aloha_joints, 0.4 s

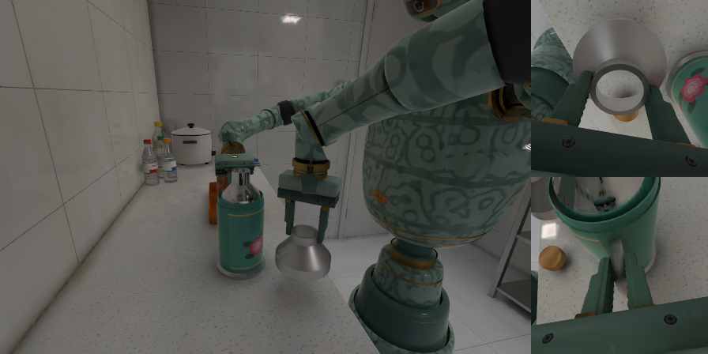R joints 76 39 -85 82 -76 60 98, 527 -82 160, 0 75 -66, 100 0 0, 14. L joints 105 31 -116 113 111 -80 157, 409 123 151, 1 1 -100, 80 -60 0, 55. Torso joints 361. Base. Camera 585 541 412, -20 -93 -31, -98 21 2
[1.830, 0.538, -2.030, 1.979, 1.929, -1.391, 2.744, 0.50, 1.326, 0.676, -1.491, 1.431, -1.330, 1.040, 1.713, 0.12, 0.361, 0.000, 0.000, 0.000]

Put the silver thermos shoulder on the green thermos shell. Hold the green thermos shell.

[2.056, 0.559, -1.968, 2.004, 2.233, -1.524, 2.723, 0.41, 1.326, 0.675, -1.491, 1.430, -1.330, 1.040, 1.715, 0.00, 0.361, 0.000, 0.000, 0.000]
